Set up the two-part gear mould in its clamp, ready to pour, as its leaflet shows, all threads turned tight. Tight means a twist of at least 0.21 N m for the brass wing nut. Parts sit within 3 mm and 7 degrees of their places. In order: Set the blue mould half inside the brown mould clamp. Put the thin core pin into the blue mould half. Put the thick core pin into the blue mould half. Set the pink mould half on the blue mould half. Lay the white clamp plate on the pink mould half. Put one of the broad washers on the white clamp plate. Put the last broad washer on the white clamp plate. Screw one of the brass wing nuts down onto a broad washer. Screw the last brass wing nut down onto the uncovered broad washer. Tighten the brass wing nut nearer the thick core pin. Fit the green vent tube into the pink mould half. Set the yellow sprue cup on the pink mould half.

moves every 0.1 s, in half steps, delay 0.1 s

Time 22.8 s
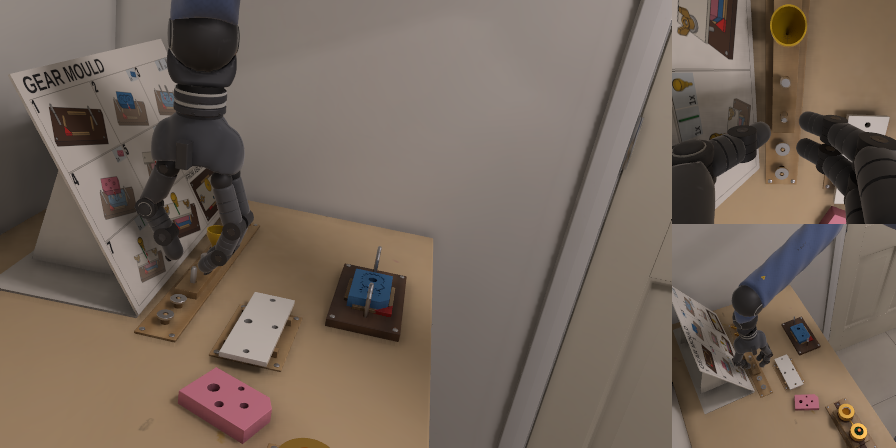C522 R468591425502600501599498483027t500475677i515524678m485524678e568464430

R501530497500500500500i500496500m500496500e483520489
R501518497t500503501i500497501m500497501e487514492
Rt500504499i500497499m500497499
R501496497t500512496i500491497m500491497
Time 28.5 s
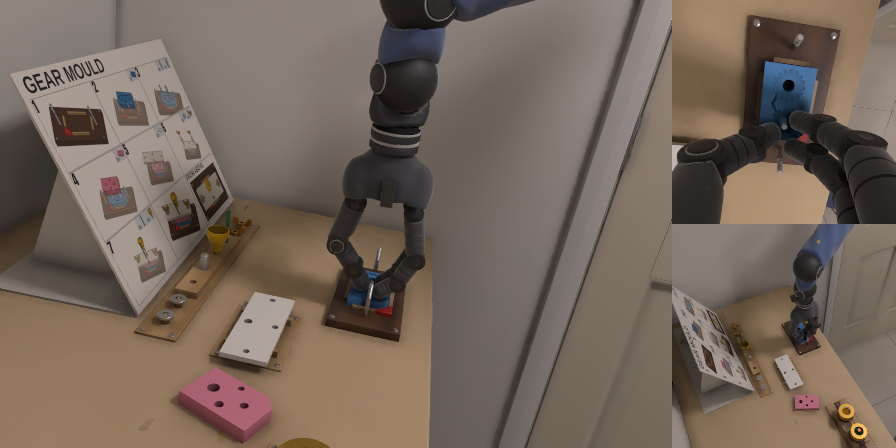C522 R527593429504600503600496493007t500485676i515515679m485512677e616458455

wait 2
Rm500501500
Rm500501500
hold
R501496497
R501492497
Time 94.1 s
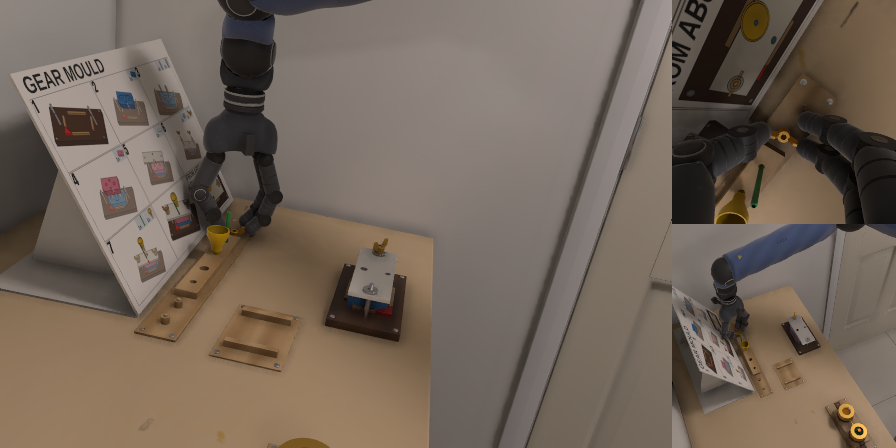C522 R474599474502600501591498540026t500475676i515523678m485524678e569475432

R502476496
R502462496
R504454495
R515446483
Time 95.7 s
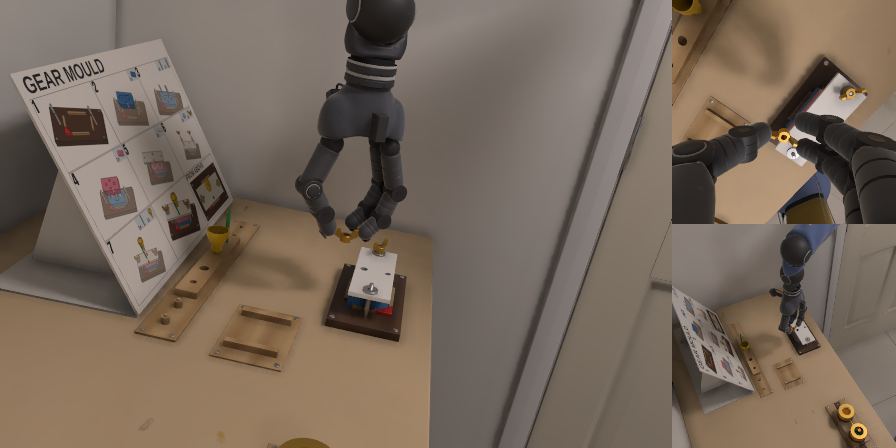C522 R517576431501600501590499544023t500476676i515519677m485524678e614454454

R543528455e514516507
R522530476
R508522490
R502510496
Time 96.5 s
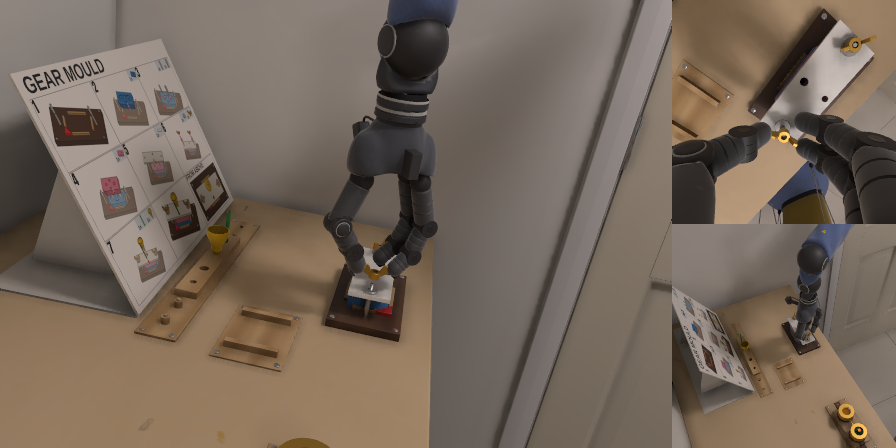C522 R525583423502600501590498544023t500476676i515519677m485524678e619456456

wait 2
R498500497499500498500
R498502497498500497500
R499502498
R499500498
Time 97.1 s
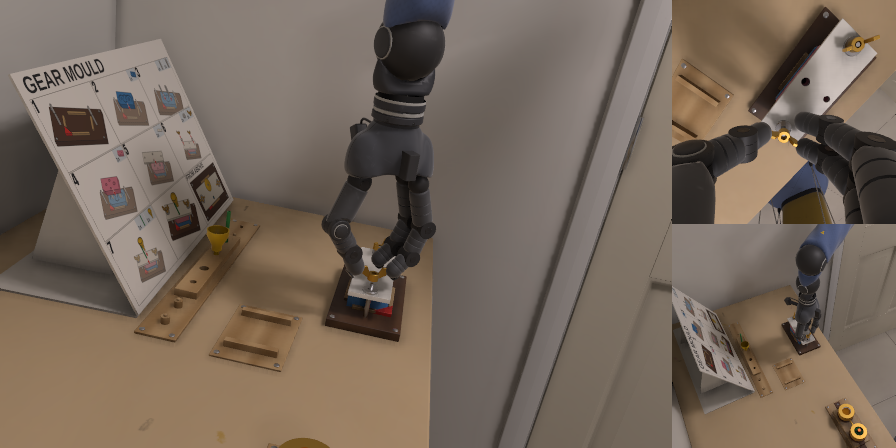C522 R524584422503600500590498544023t500476676i515519677m485524678e618457455

hold
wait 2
R502498496
R503500498
R502504499
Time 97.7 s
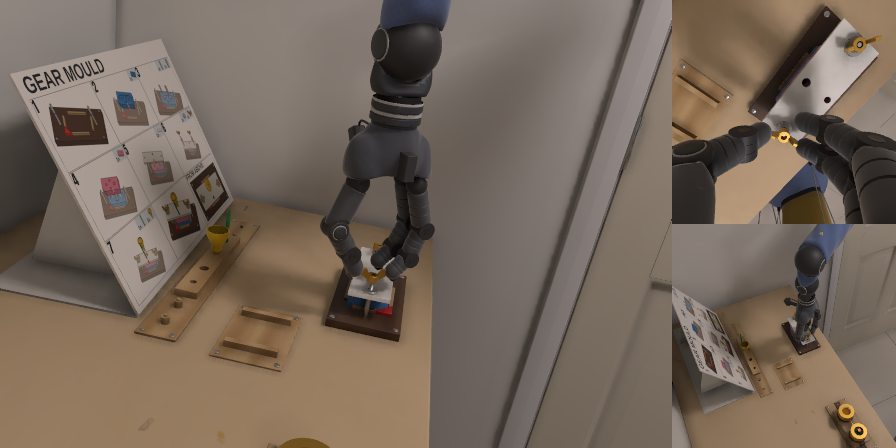C522 R524584423503600500590497544023t500476676i515519677m485524678e617457455

R501506497
R501506497
R501504497
hold
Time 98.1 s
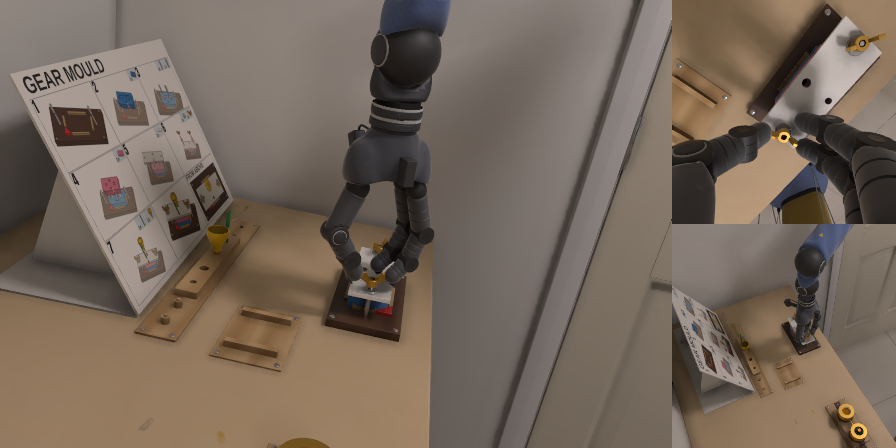C522 R524586423503600500590497544023t500476676i515519677m485524678e617458455

hold
R499498496502500503500t500503499m500494498
R500500493502500506500t500501500m500498500
R506500487502500506500t500499500i500501500m500501500
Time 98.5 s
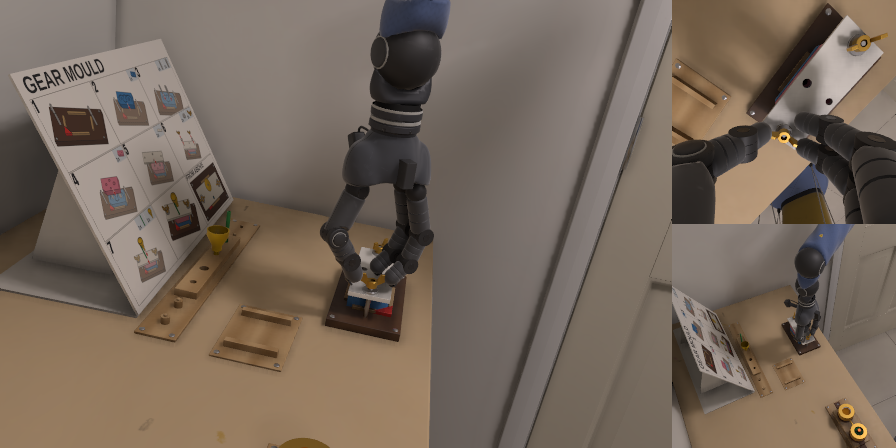C522 R524586423503600500590498544023t500476676i515519677m485524678e617458455

R515500478t500497500i500503500m500502500
R526498478t500497500i500504500m500503500
R530496487t500496500i500505500m500505500
R514496507500502500500t500496500i500507501m500505500
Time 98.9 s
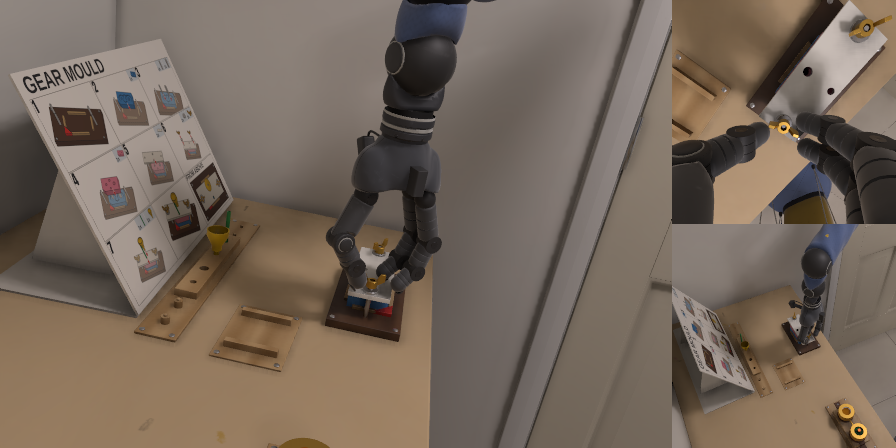C522 R527587420500600501590500544028t500473676i515522677m485526679e621459456

R494498528500504500500i500506501m500503499
R494498538500506500500
R506498539500506500500t500498501i500503501
R526498528500506500500i500502500e530498506
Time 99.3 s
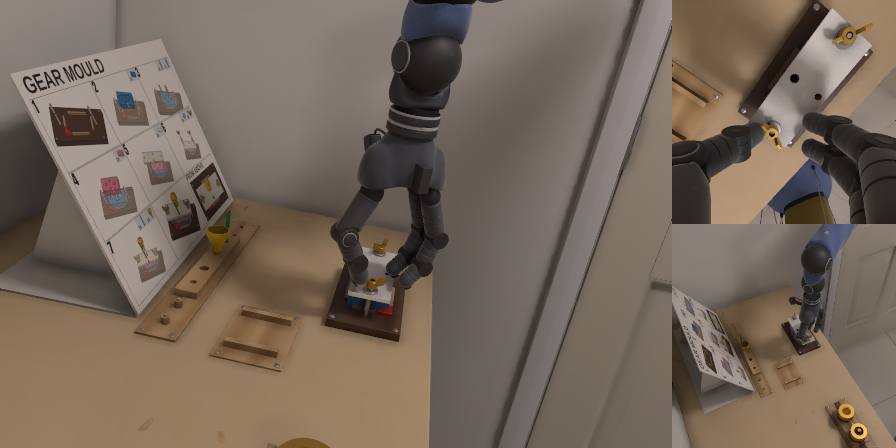C522 R528586424500600501591500542038t500469676i515528678m485530678e623460457

R539498515500506500500t500501500i500501500e539498508
R542496494500506500500
R540496476502506499500t500504499
R525498457502506499500t500504499
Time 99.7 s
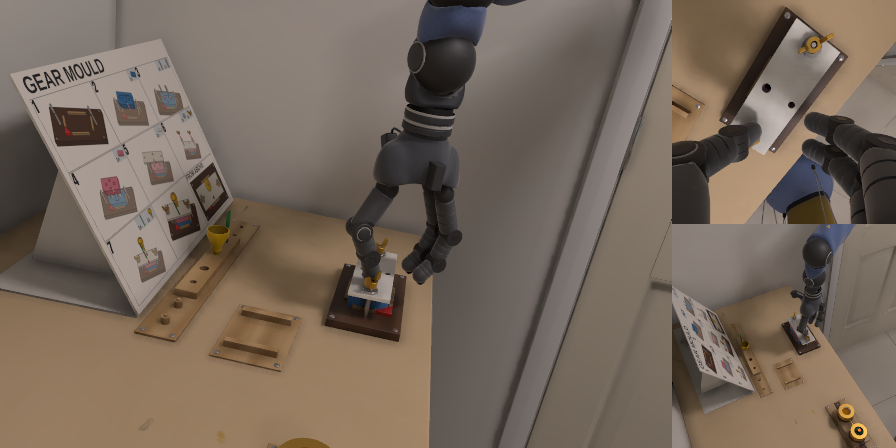C522 R534586428499600500593501538042t500466677i515530678m485530678e631459459

R507498448499504498500
R485498455499504498500
R468498466500506500500
R460498486500506500500t500497500
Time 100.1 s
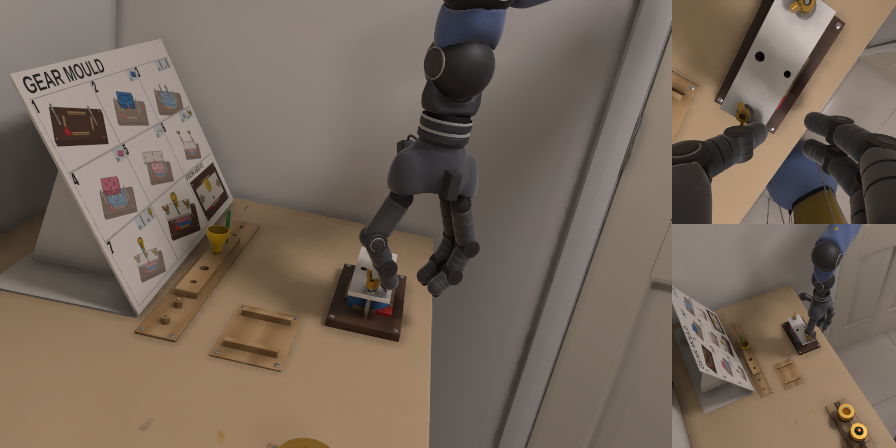C522 R536586420500600500594500533036t500472676i515530678m485530678e629460459

R460498505500504500500t500496501
R472498523500504500500t500495501
R487498535500506500500t500495501
R507498536500508500500e520498506
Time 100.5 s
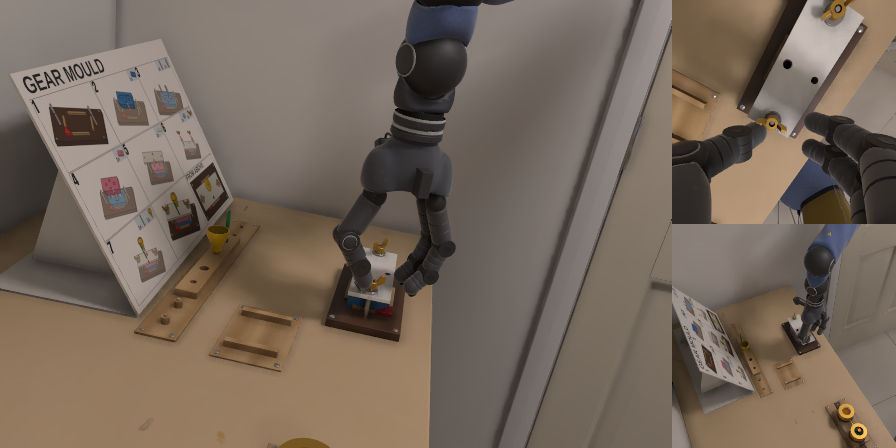C522 R529587421500600500595500530038t500470676i515530678m485530678e623460457

R524496530
R539496515501506502500t500501500
R543498496503506501500t500503500
R537498476502506499500t500504500
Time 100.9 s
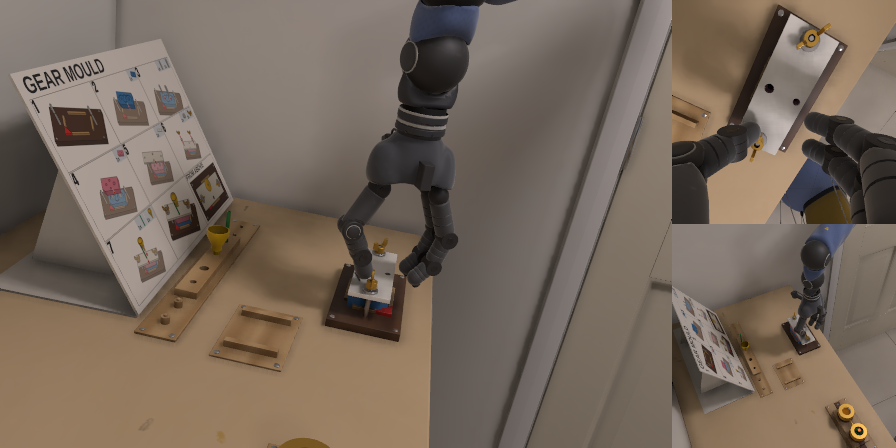C522 R532587427500600500597500526044t500464677i515530678m485530678e629460458

R526498459499506498500t500505499
R507500448499504498500t500504499
R487498451500504500500t500502500
R470498465500504500500
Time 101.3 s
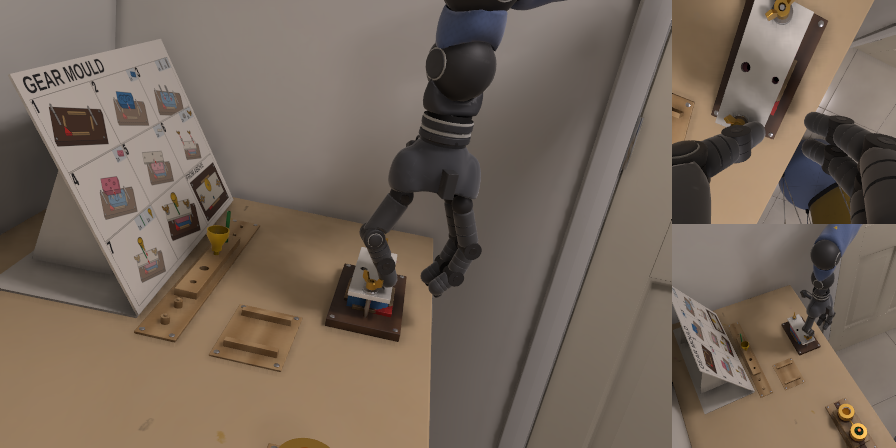C522 R538587422500600500598500520037t500470676i515530678m485530678e631461459

R462498482499504498500t500497501e455498489
R460498505499506498500t500496501
R467498522500506500500t500495501
R486498533501506502500t500495501
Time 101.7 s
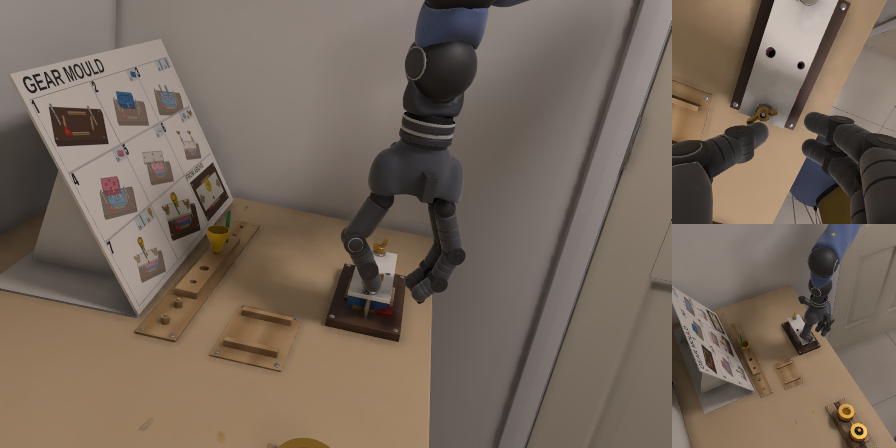C522 R531587418500600500599500516036t500472676i515530678m485530678e623460457

R504496536501506502500t500496501
R524496530500506500500
R537496516500506500500
R540498495500506500500
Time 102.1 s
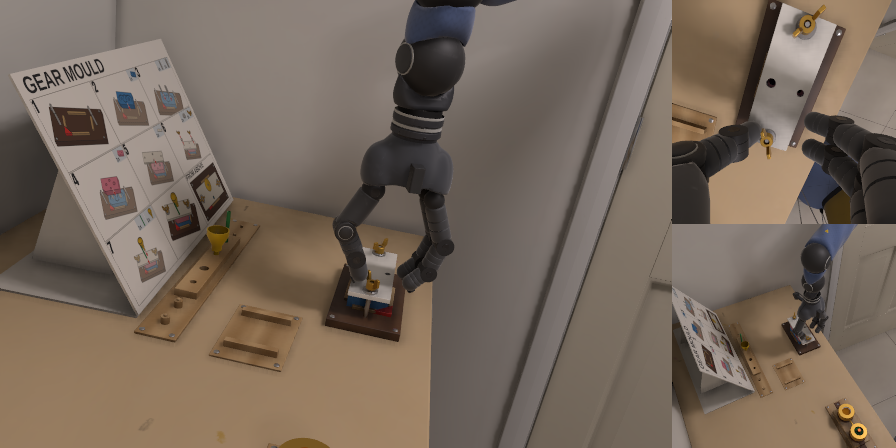C522 R531587425500600500599500512043t500465678i515530678m485530678e626461458

R538498478502506499500t500504499
R524498463502506499500t500505499e506498501
R509500451500504500500t500505499
R489498447499502498500
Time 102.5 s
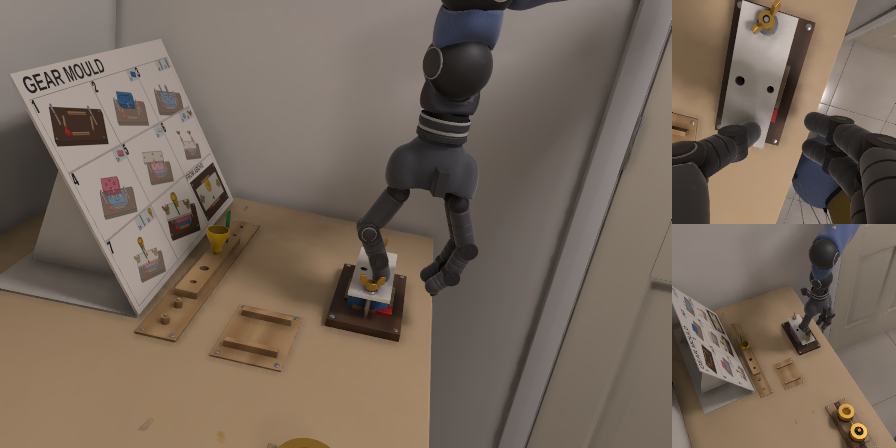C522 R538587424499600501600501506041t500467677i515530678m485530678e632461459

R471498459499504498500
R459498481499504498500
R459500503500504500500t500497500
R468498521500504500500t500496501
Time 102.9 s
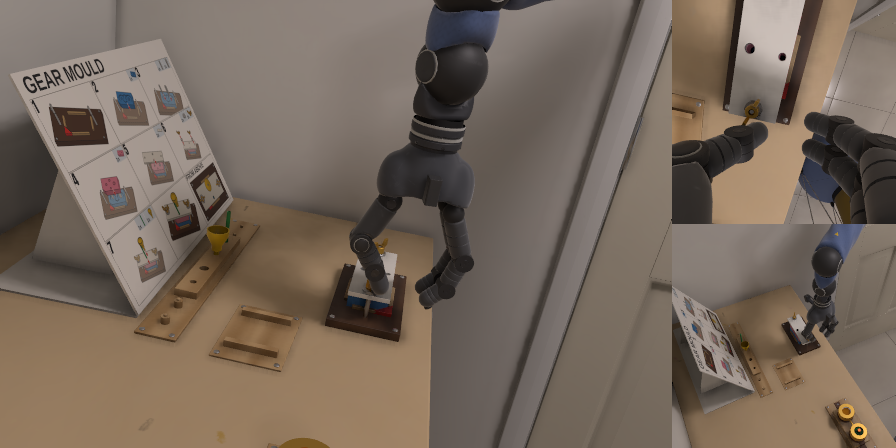C522 R533587416500600500600500503035t500472676i515530678m485530678e625461458

R481498529500506500500t500495501
R491496523
hold
Rt500499500
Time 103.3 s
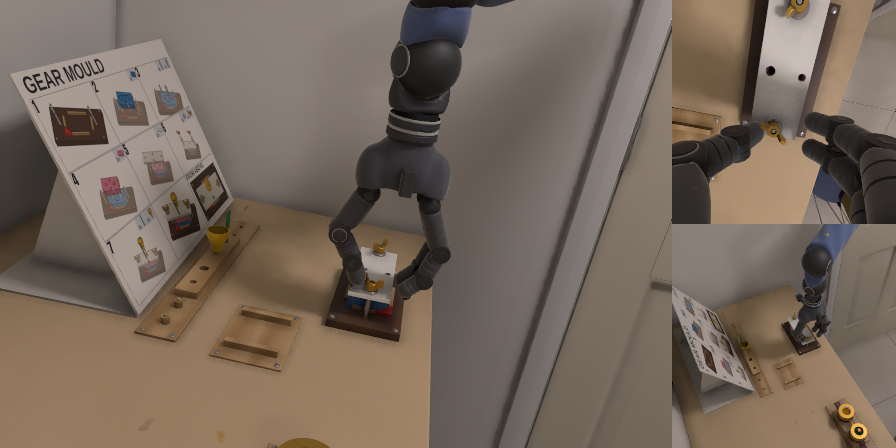C522 R528587421500600500600500500040t500467677i515530678m485530678e623462457

hold
R502496499t500501500
R512496511500502500500
R523498521500506500500t500502500
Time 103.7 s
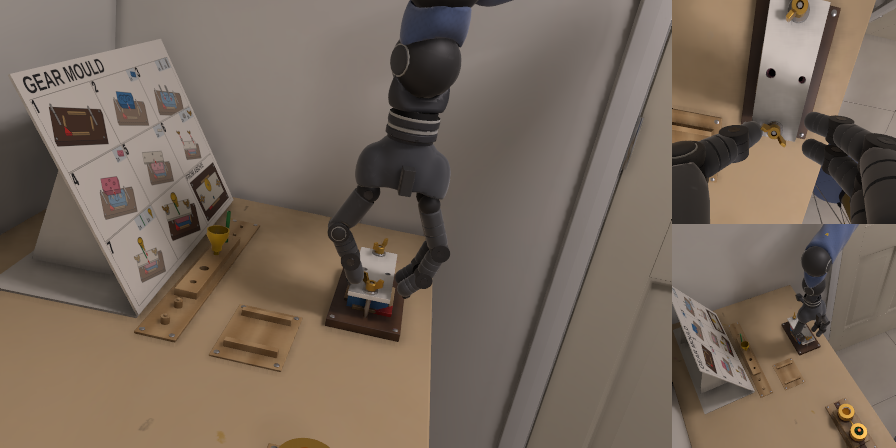C522 R528587422500600500600500500042t500466677i515530678m485530678e623462457

R533498517500506500500e537500509
R538498504500506500500t500504499
R536496486500506500500
R531498470500506500500t500505499
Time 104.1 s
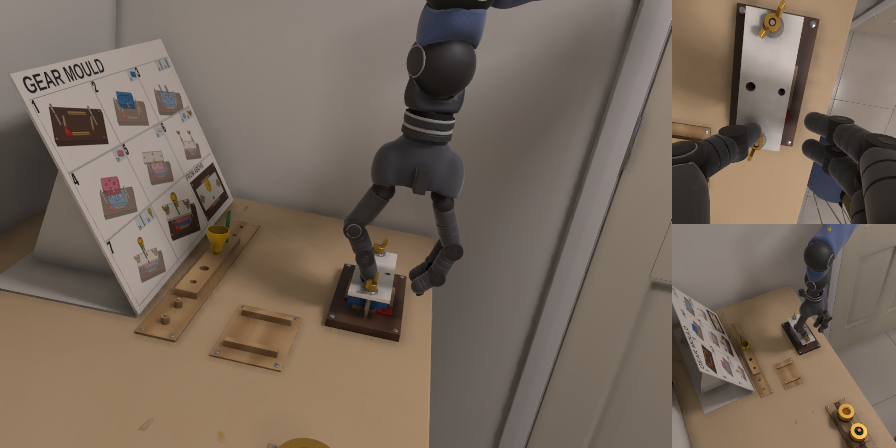C522 R534587425500600500600500496042t500465677i515530678m485530678e630462459

R514498460502506499500t500505499
R498498453502504499500
R480496458500504500500
R468496469500504500500
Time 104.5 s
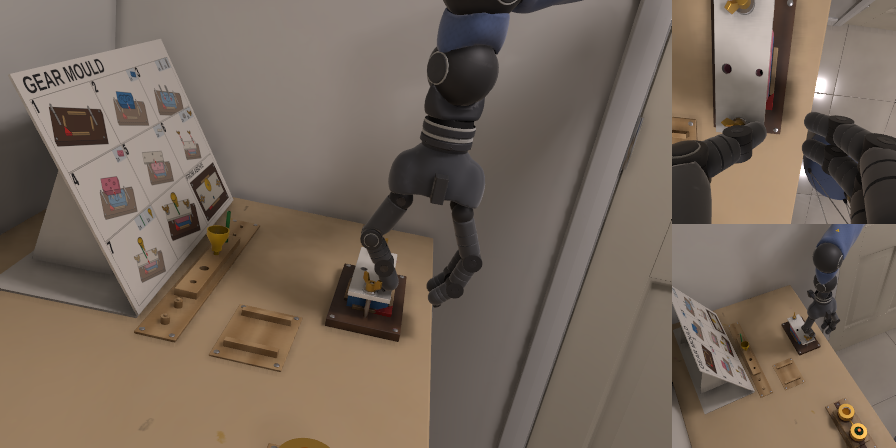C522 R538587419500600501600500491036t500471676i515530678m485530678e630462459

R461498487500504500500t500498501e464498493
R460498505500504500500t500496501e468496492
R471498521500506500500t500495501
R484498530500512500500t500494501
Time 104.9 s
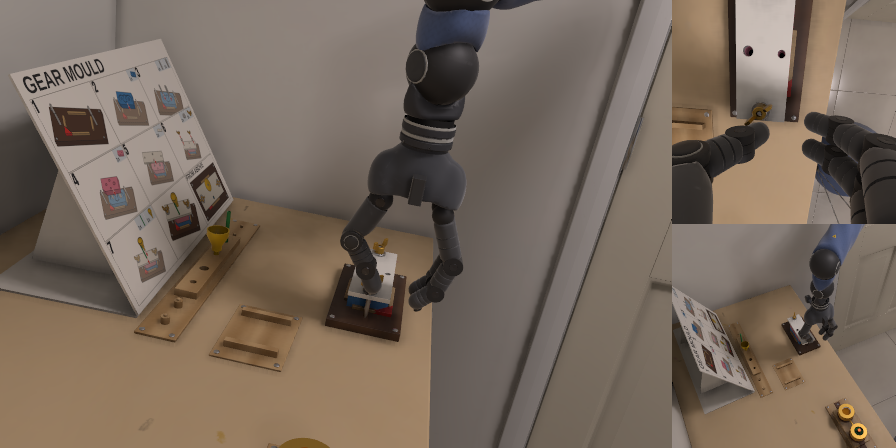C522 R531587416500600500599500488034t500473676i515530678m485530678e623462457

R497496517500542500500t500494501
R505496497500574500500t500496501
R504496488500592500500t500498501e501518502
R497496488500598500500e498516501
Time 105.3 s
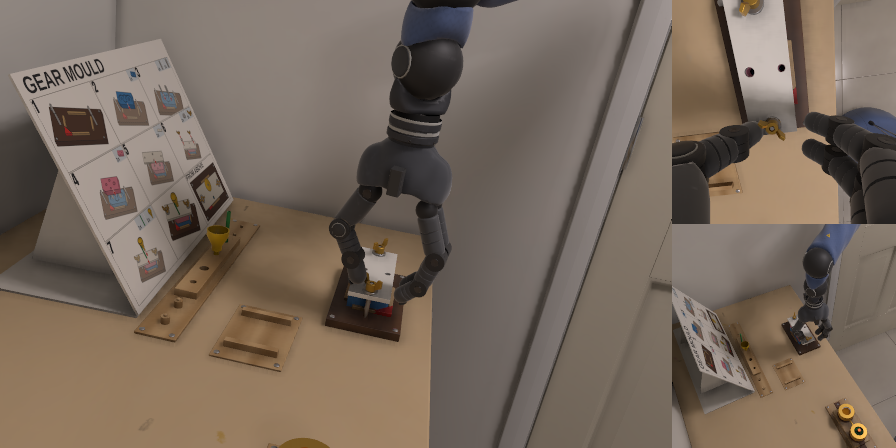C522 R528587419500600500592500460042t500466677i515530678m485530678e623464457

R493498490502600499500t500502500e490518499
R493500493502600499500t500504499e490520499
R491498494500600500500e496522501
R491498494500600500500t500505499e496520501
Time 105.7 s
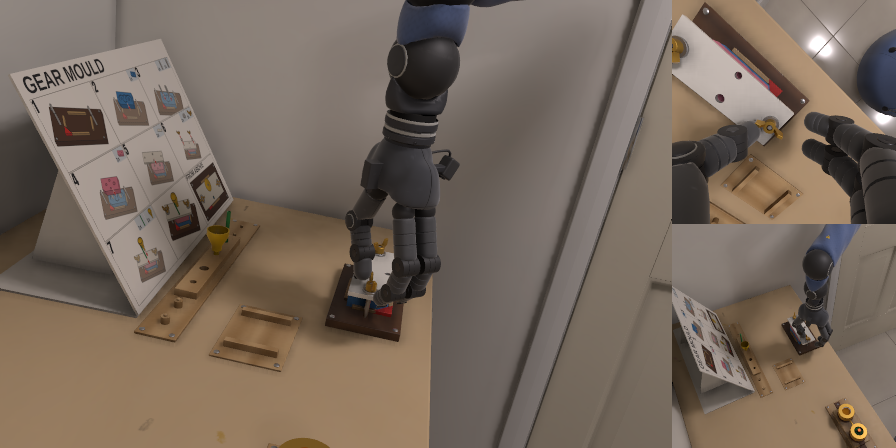C522 R526587417500600500543500410043t500464678i515530678m485530678e621466457

R492498496500600500500t500506499e492520498
R493498497500600500500e494518499
R494498499500600500500t500507498
R494498499500604500500t500508498
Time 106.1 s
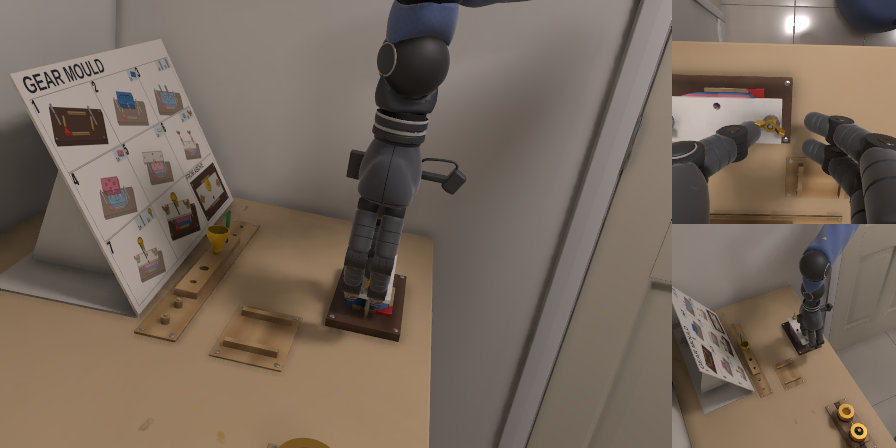C522 R523587418499600500473500404043t500465677i515530678m485530678e620469457

R496498498499588498500
R501498494499548498500t500509498
Rt500509498
Rt500510498
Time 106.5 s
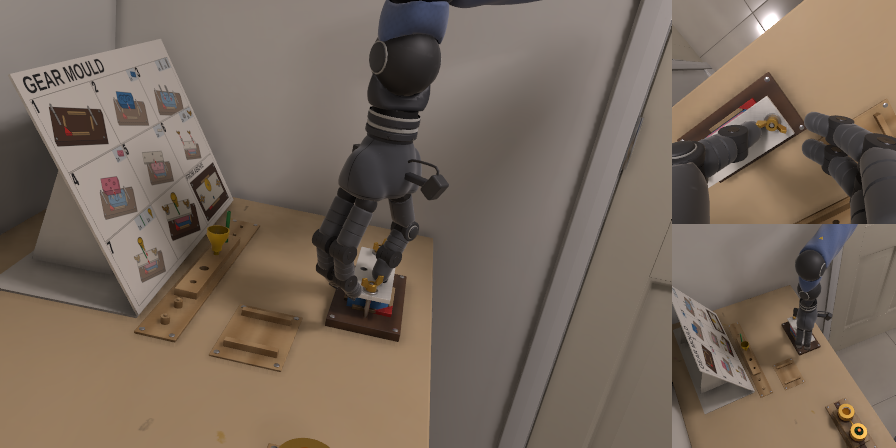C522 R522587420500600500426500432042t500465677i515530678m485530678e619473457

Rt500510498
R506496484500486500500e500498500
R511496483500450500500t500511497e503490501
R513494487499420498500e503488501
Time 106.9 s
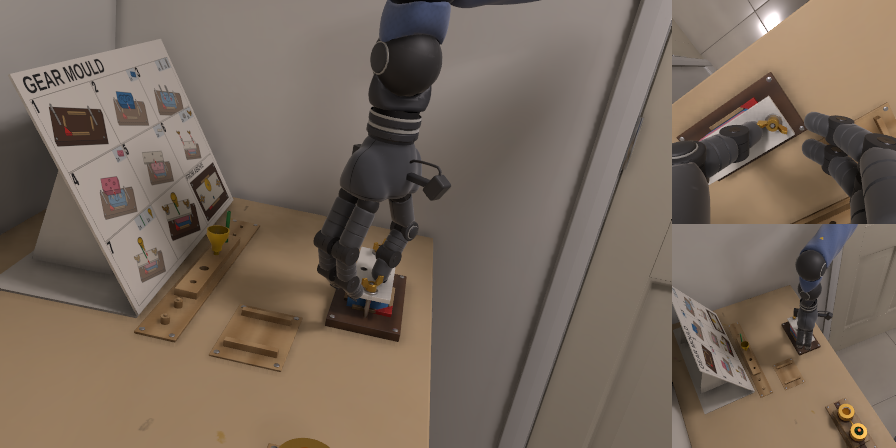C522 R522587419500600501433500426041t500467677i515530678m485530678e619472457

R512492492499408498500e506488501
R507484496500424500500t500508498e502480499
R504474495500460500500e501464497
R502466499500484500500t500501500e499450496
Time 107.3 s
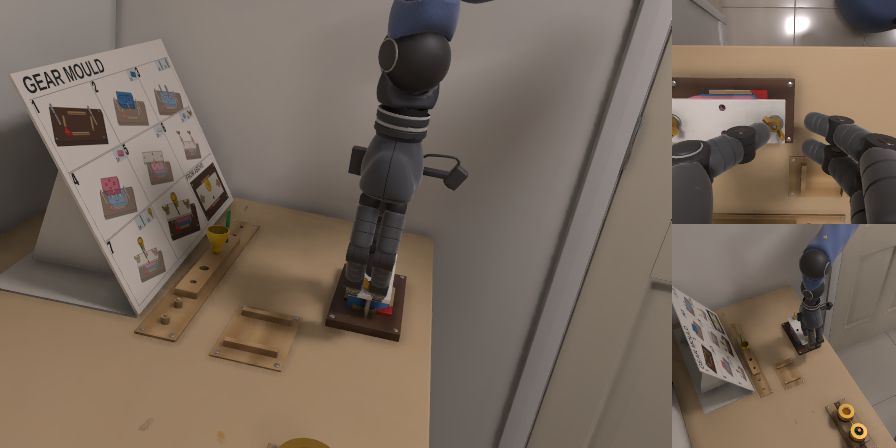C522 R524585418500600501484500401032t500476675i515530678m485530678e620468457

R503472505500484500500t500494502e501450494
R506476513500466500500t500492502e507452496
R514482525500442500500e516466499
R517484534500422500500e523478502
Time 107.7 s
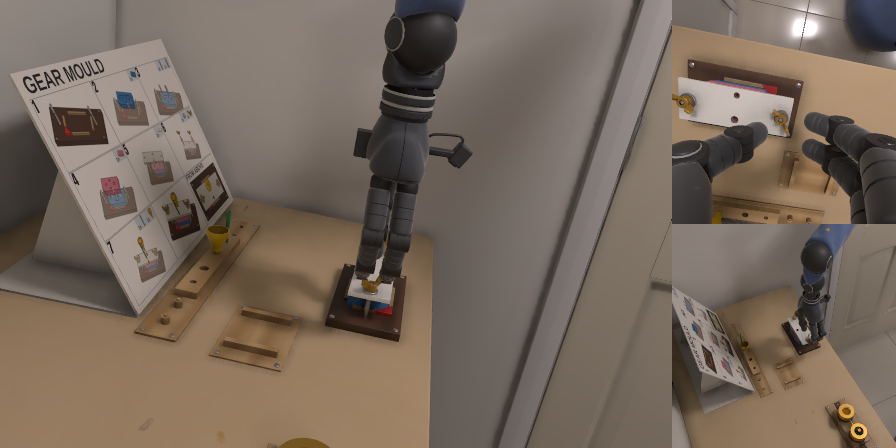C522 R525580421500600500504500400037t500471676i515530678m485530678e620457456

R519488540500414500500e527486504
R518490538500412500500e527488504
R517490537500410500500e520486501
R515490538500410500500e525498505
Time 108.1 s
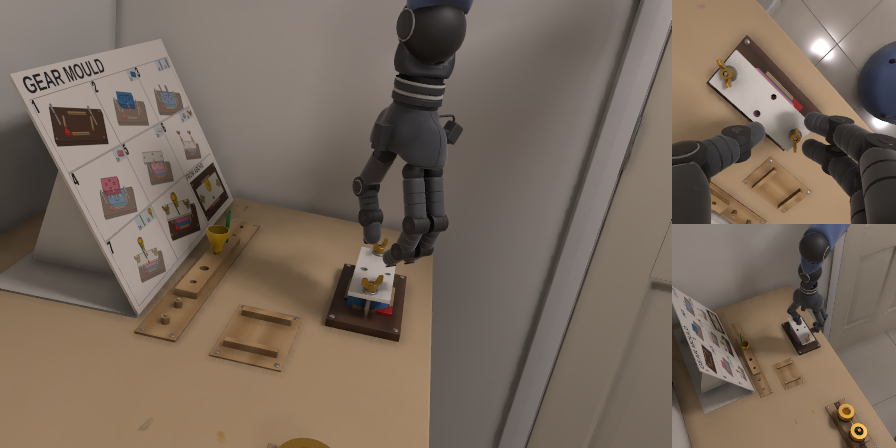C522 R529578429500600500562500421039t500469676i515530678m485530678e626452457

R517490537500412500500e525502505
R519492536500414500500
R517490537503414501500
R518490538503410501500
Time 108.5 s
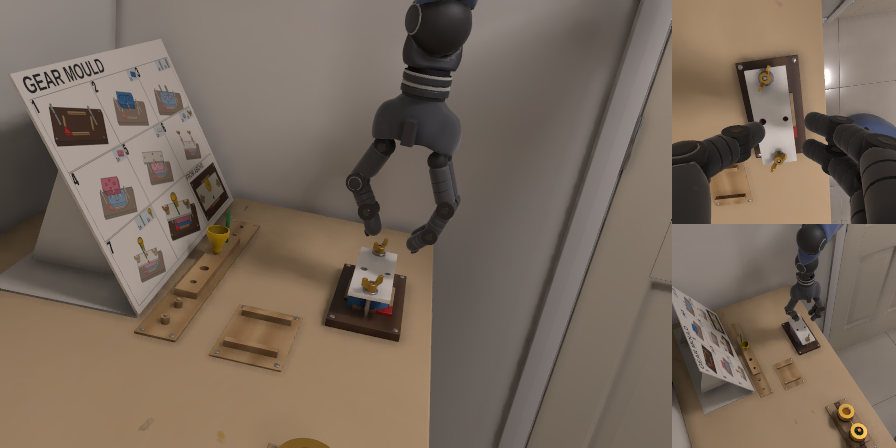C522 R532577438500600499597500475039t500469676i515530678m485530678e631451457

R517492537501408502500e517488501
R518494538500410500500e516482499
R517500537500412500500e512488500
R516512532500418500500e511504502
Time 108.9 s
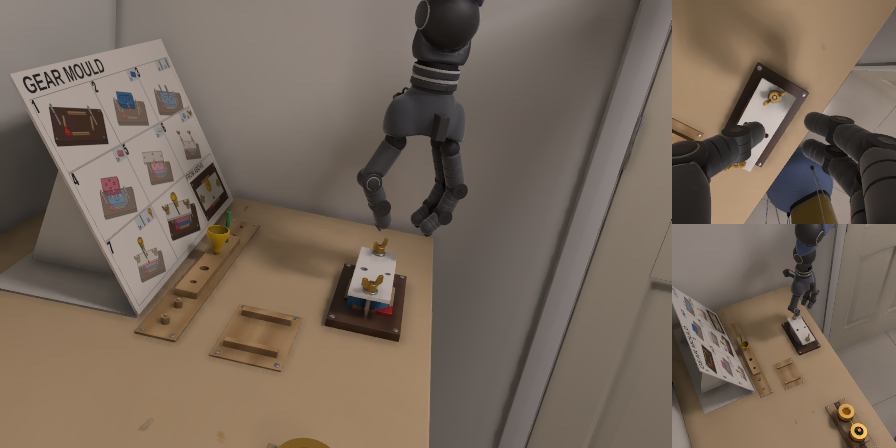C522 R536576447500600500592500539039t500469676i515530678m485530678e636447457

R511524524501442502500e509524506
R506530513501468502500e505538508
R503518505502486499500e503534508
R502504499e501518504
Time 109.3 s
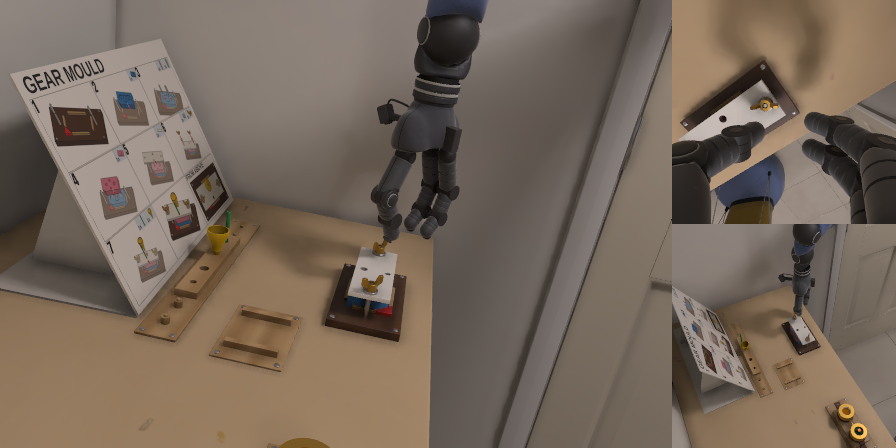C522 R538582452500600499571500570039t500469676i515530678m485530678e638450458

Re498504501
hold
hold
R502518499
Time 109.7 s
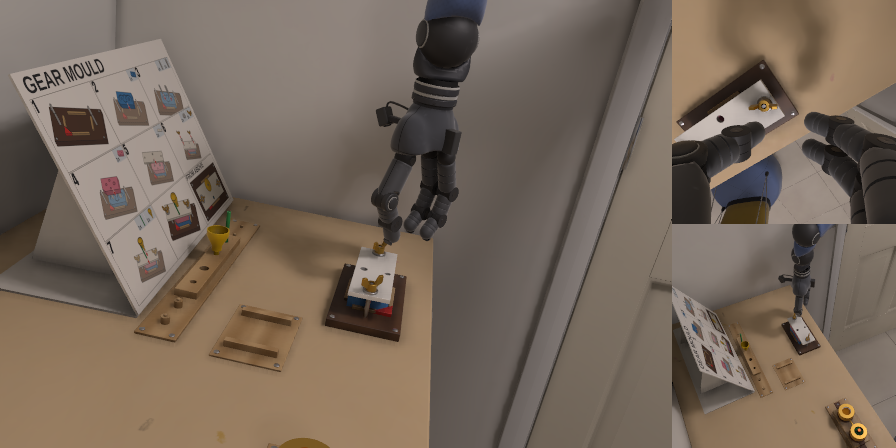C522 R538582451500600500571500571039t500469676i515530678m485530678e638452459

R499534498501500502500
R488526496
R475506495
R470498498
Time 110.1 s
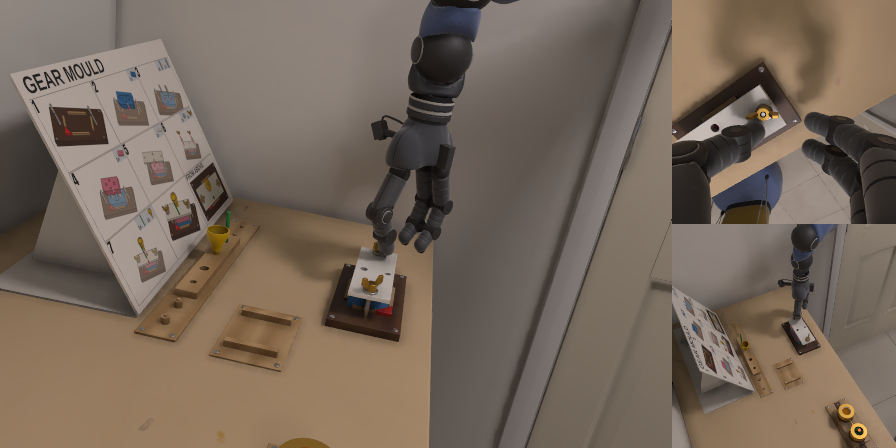C522 R536587452500600500571500571039t500469676i515530678m485530678e636454459

R474496505500506500500
R487494506500540500500t500497501
R501494502501578502500t500496501e507514503
R506494498501596502500t500496501
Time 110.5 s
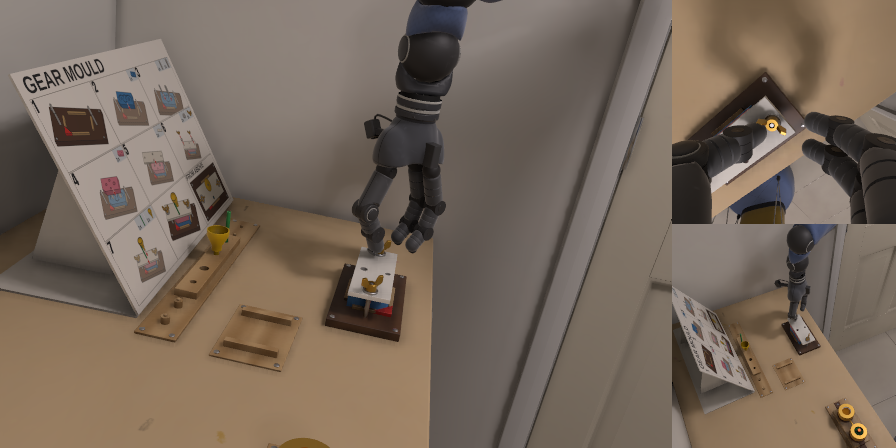C522 R534587452501600500582500557038t500470676i515530678m485530678e632455458

R504496492501600502500
R500496493502602499500
R497496492502602499500e499520503
R496496493500602500500e499520503
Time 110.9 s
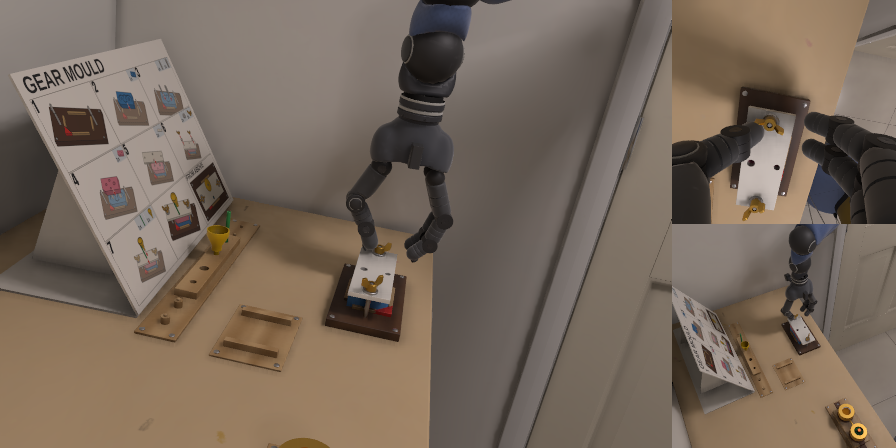C522 R533587449500600500599500490040t500468677i515530678m485530678e634459459

R497496495501602502500e501516502
R498496497502604499500
R497496495502604499500
R496498498502602499500
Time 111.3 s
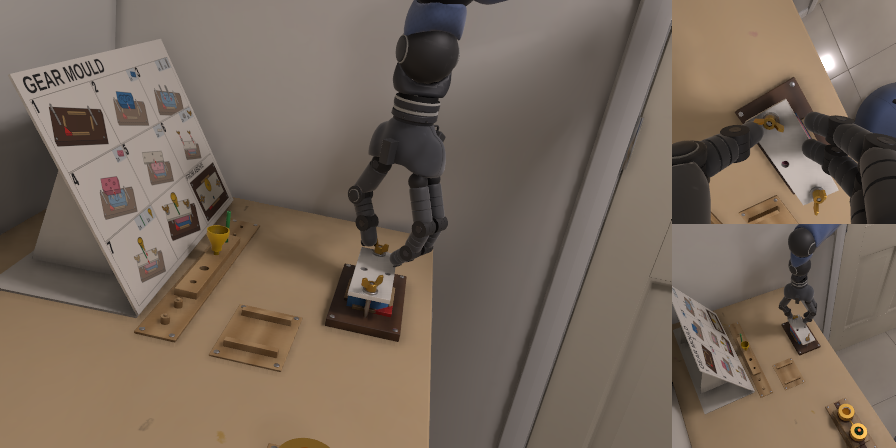C522 R531587446500600500568500427041t500467677i515530678m485530678e633462460

R498498501500602500500e499520503
R503496501500586500500t500501499
R508496502502548499500
hold
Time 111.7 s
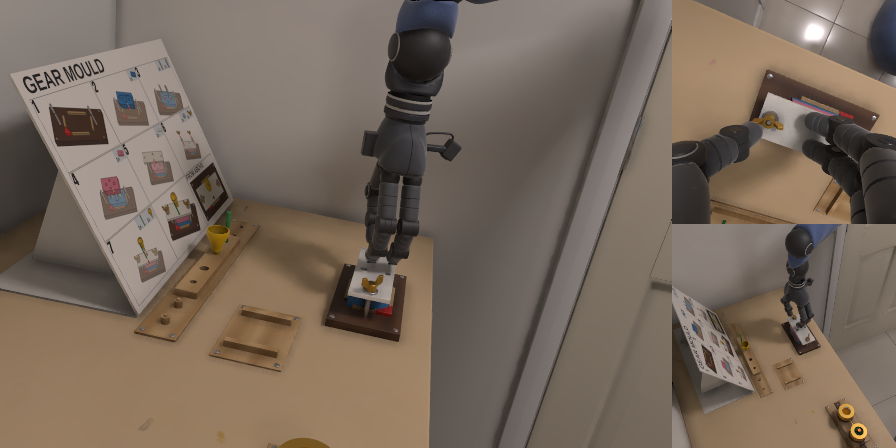C522 R528587446499600500513500401041t500466677i515530678m485530678e632466460

Rt500502499
hold
R517496501502488499500t500508500i500493500m500493500
R519496504501452497500t500512500i500489500m500489500
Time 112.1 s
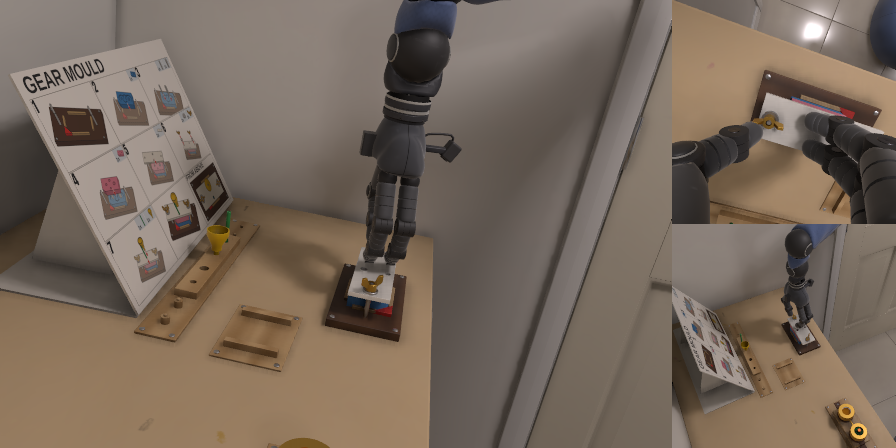C522 R528587446499600500513500401041t500467677i515530678m485530678e632466460

R519494507501422497500t500512500m500489500e502488499
R513492506502410499500t500507498i500497499m500497499e498480497
R508486502502426499500t500515494i500491497m500492497
R504472499500460500500t500521491i500486495m500487495
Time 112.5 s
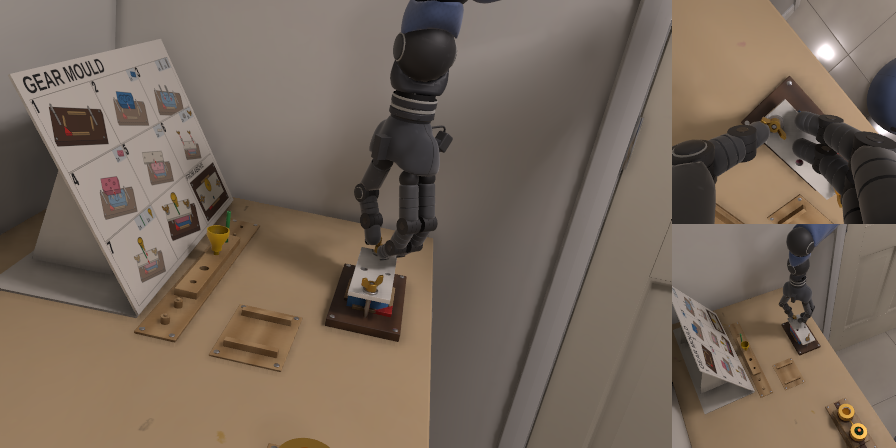C522 R531586448500600501563501422023t500475677i515520677m485520677e633463460

R499464498t500519493
R493466500500504500500t500509497i500492498m500492498
R473468503499512498500t500488506i500510504m500509504
R446472509499520498500t500486507m500510505e445490488
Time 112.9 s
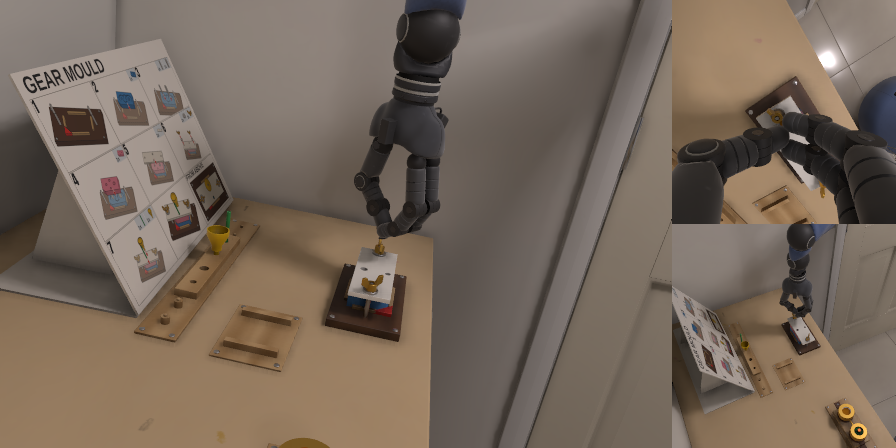C522 R530580448500600500569501428000t500493670i515508674m485508673e633460459

R421480514499530498500e414474478
R399490518499538498500t500496502e394478469
R390496522502542499500e390504467
R390502522502544499500e388522464
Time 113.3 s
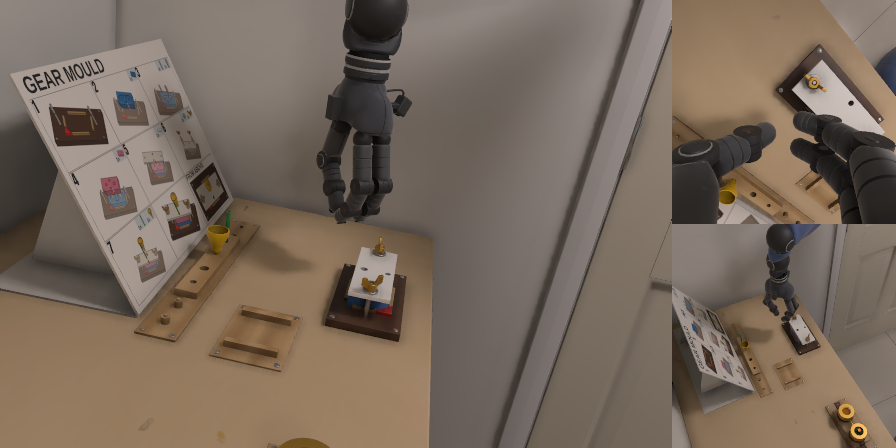C522 R512577452501600499551498414016t500480677i515518678m485518678e617455455

R390504522500544500500e387530459
R390506522500542500500e384532451
R392506521502542499500
R398508519502540499500
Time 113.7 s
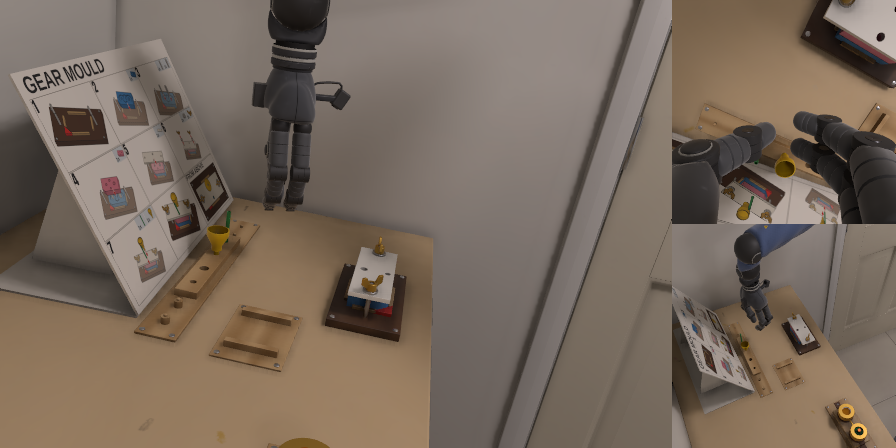C522 R488579457502600497521497402016t500480677i515519678m485518678e593460446

R416512514503534501500e400528439
R444518510503524501500e423518448
R471514507503512501500
R489508502
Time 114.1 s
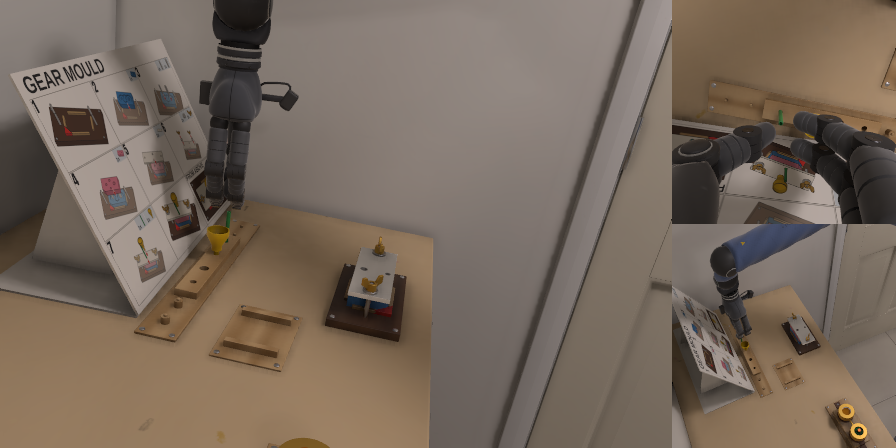C522 R472583461503600497500497400016t500480677i515519678m485518678e573464434

hold
R502498496501500502500
hold
hold
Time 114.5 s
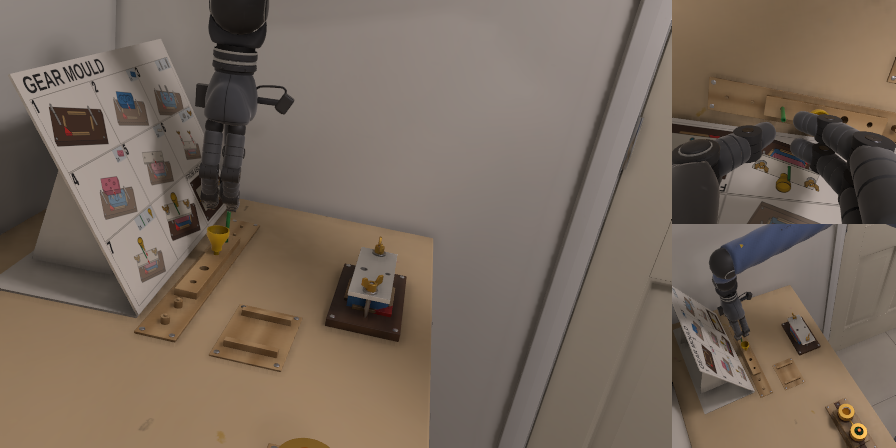C522 R471584461502600497499497400016t500480677i515519678m485518678e571465433

R502506499
R503518498
R503528498
R501530497
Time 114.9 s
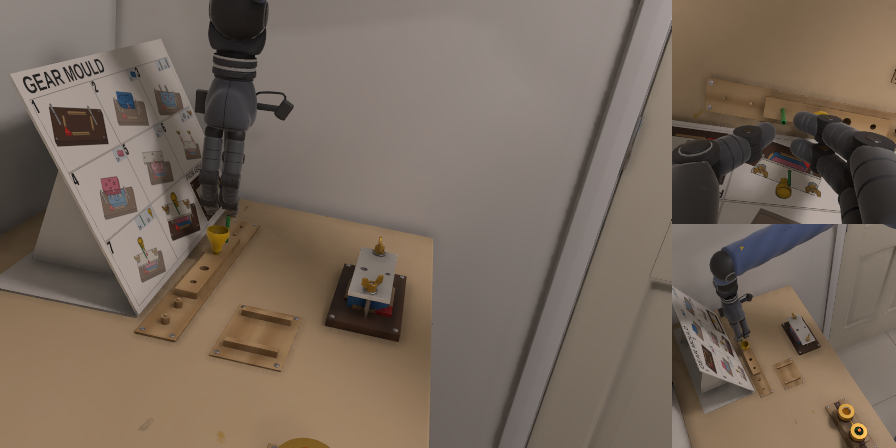C522 R471587461502600497499497400016t500480677i515519678m485518678e571466433

R501518497
hold
hold
hold
